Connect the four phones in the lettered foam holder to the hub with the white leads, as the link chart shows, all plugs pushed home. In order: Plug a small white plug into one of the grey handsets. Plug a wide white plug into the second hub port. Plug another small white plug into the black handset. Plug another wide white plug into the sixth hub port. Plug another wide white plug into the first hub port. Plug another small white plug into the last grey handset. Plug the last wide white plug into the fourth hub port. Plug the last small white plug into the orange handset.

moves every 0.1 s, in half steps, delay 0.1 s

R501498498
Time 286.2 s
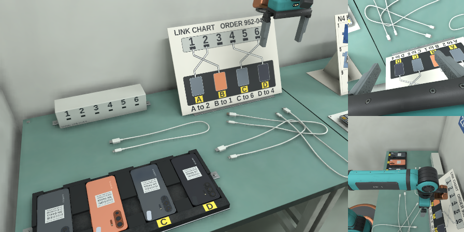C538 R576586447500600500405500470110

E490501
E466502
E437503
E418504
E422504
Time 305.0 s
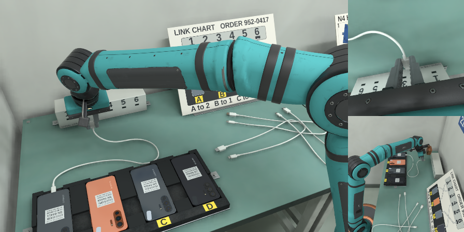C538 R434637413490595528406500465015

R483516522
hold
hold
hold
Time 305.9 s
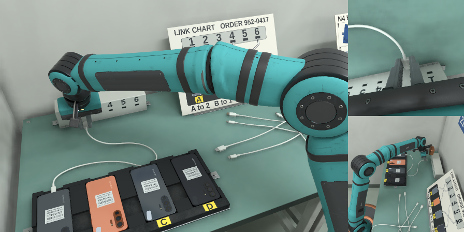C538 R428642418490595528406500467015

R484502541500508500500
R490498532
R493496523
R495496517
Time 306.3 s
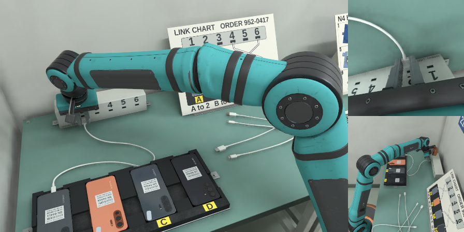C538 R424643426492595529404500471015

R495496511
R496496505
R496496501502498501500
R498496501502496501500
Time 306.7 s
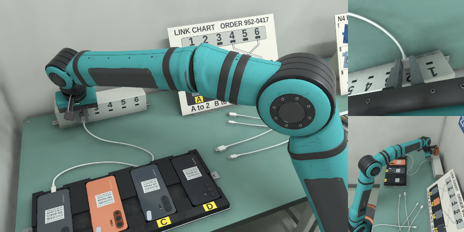C538 R423643428492596528404500472015

R499496504501490502500
R500496506501486502500
hold
hold
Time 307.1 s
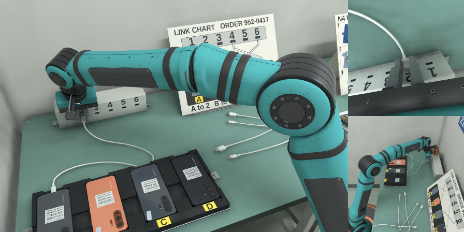C538 R423643428491596528405500468015

hold
hold
R497496508
R497496514
R496496518
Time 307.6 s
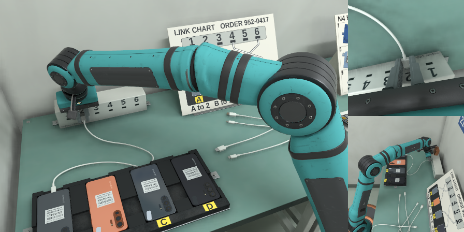C538 R423643428491596528406501466015

R496496518503498503500
hold
hold
R499496504
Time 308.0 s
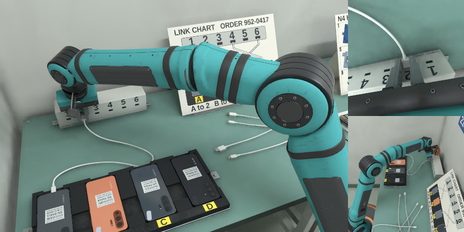C538 R423643429490596527406500465015

R500496500
hold
hold
R502496501
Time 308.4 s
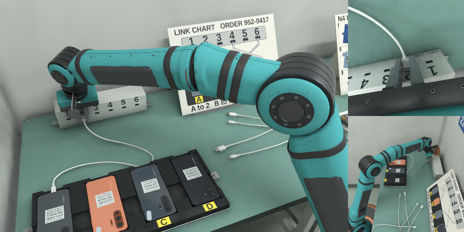C538 R423643429490596528406500465015

hold
hold
R502496501502500501510
hold
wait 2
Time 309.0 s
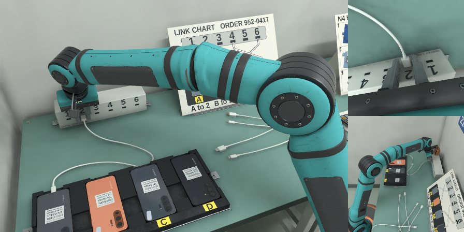C538 R423643430489595528406500465025

R507482494
R513456488
R542436484498506499505
R587428485498518499500
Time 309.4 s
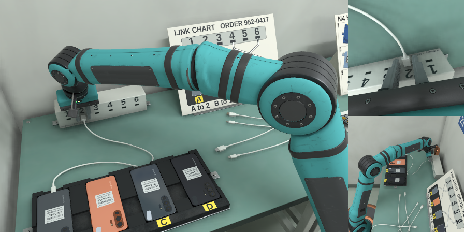C538 R423642429489595529406500465025

R631444492494534498500
R661464499492552499500
R673486505490568499500
R678498510488580500500
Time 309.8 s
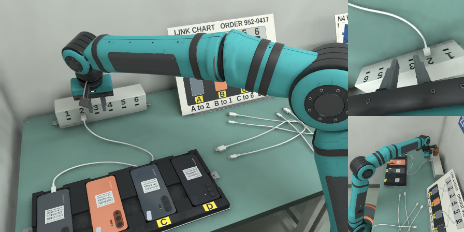C538 R440632427494596528402500480030

R676500508488588499500
R672500509486592500500
R668500506486596502500
R661502507487596506500
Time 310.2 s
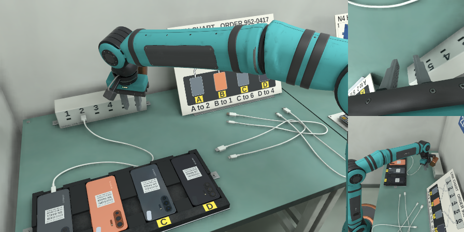C538 R468632429505598521403499526030

R658502506488596507500
R656502506491596508500
R657500507491596507500
R660500508492596509500
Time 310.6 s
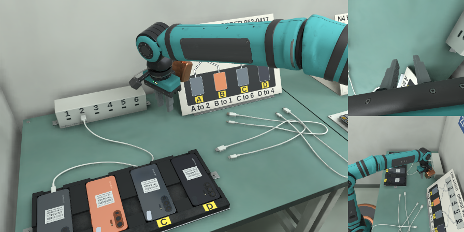C538 R493633430509599510430499571030

R663500509492596511500
R668502511496594511500
R669504512497588512500
R668506512500580510500
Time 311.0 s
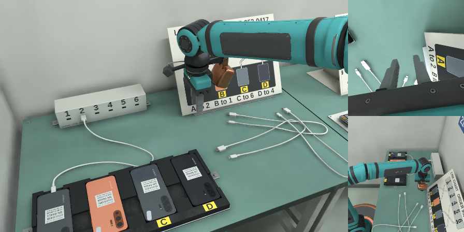C538 R519633432506600502476500597030

R648516511499566508500
R612528509500548506500
R571532506500530502500
R537524502
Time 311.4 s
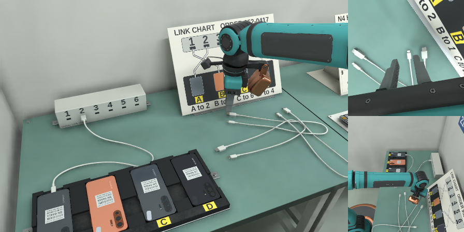C538 R543636434500600500515500599030

hold
R506502499500502500500
hold
hold
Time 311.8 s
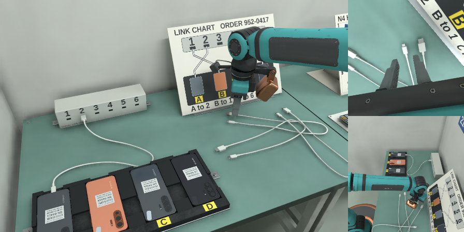C538 R548639434500600500522500598030

R500516498500500500492
R498534498
R498552498
R498558498
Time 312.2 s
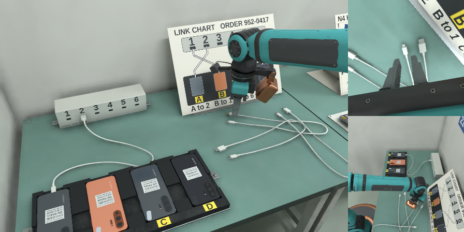C538 R548641434500600500522500598022

R499552496
R500538498
R502522498
hold
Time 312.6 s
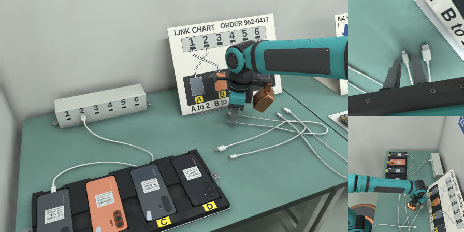C538 R547650434500600500522500598022

hold
hold
R502498498502500500478
hold
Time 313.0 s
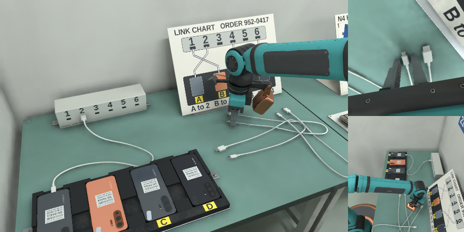C538 R547651434500600500522500598022

hold
R502498500500500500500
hold
hold
hold
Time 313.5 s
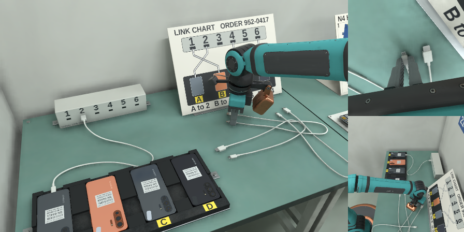C538 R547651434500600500522500598011

R497472497500494500500
R492450494500484500500
R479438486500460500500
R466444480500436500500
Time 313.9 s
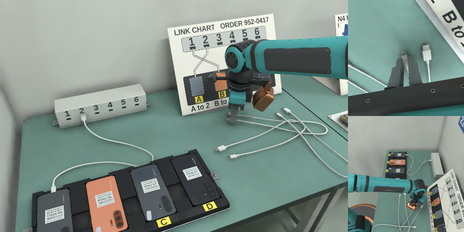C538 R547647433500600500517500599011

R458460476500418500500
R453474474500410500500
R456484475500406500500
R456490477500406502500
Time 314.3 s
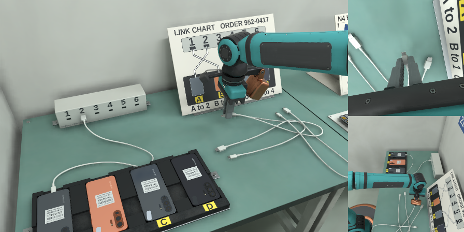C538 R540641430501600500473500596011

R459494477499406502500
R458496476499408502500
R460498477500408500500
R459498477500406500500
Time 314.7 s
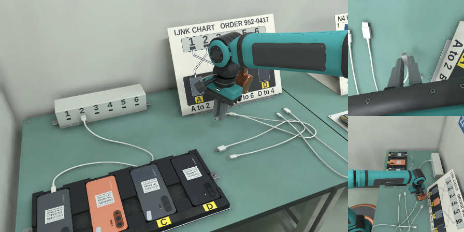C538 R533640426500600500428500570011

R459498477500406500500
R459498477500406500500
R457498474501406502500
R454498473501408502500
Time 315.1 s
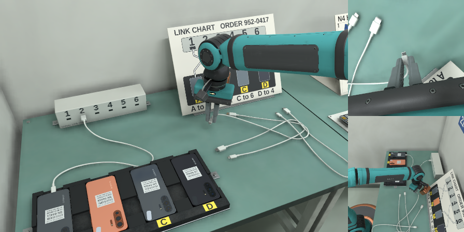C538 R526640423501600500403501524011

R444498469498408502500
R432498463498416500500
R410498450500440500500
R393502435500466500500
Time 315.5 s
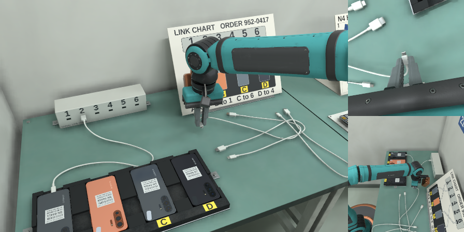C538 R516641418501600500403501474011

R396512422
R417524418
R452530429
R482528444
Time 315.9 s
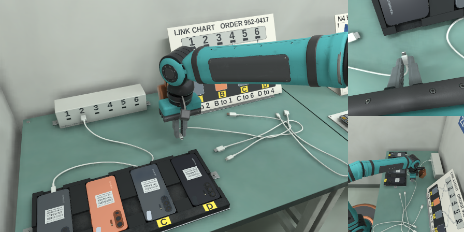C538 R500643406501600500407501464011

R500520466
hold
hold
hold
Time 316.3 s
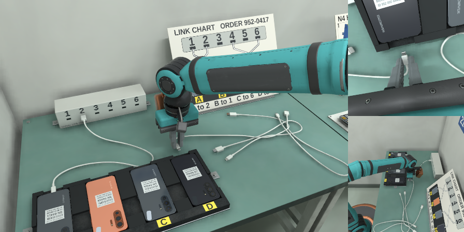C538 R499647401501600500406501465011

hold
R507500488499508502500
R511502476497516501500
R513502471497516501500
R512502470498512499500
